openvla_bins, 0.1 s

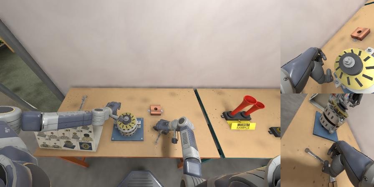R 143 280 817, -2 64 77, -91 -34 25, 11, tips 17 29 106, 18 65 108, 6 44 74, -10 40 66, -21 40 59. L -153 131 765, 3 53 85, -25 82 -51, 20, tips 17 -22 107, 17 -71 108, 6 -43 74, -10 -40 66, -22 -39 59. Base. Head 0 50. Camera 837, 0 -64 -77

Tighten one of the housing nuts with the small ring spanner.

128 128 128 128 128 128 28 128 128 128 128 128 128 128 128 128 128 128 128 128 128 128 128 128 128 128 128 128 54 128 128 128 128 128 128 128 128 128 128 128 128 128 128 128 128 128 128 128 128
